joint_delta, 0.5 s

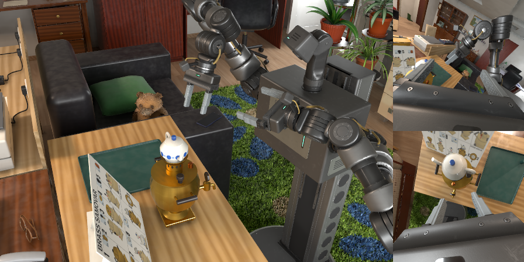R joints 150 26 -102 118 -72 35 -12, 432 -141 411, 32 10 -94, 31 -95 1, 60. L joints 98 51 -45 142 -39 -1 -32, 362 60 503, 25 -97 -7, -93 -26 28, 110. Torso joints 642. Base. Camera 1052 829 1094, -45 -70 -56, -84 54 1

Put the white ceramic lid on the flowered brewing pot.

done
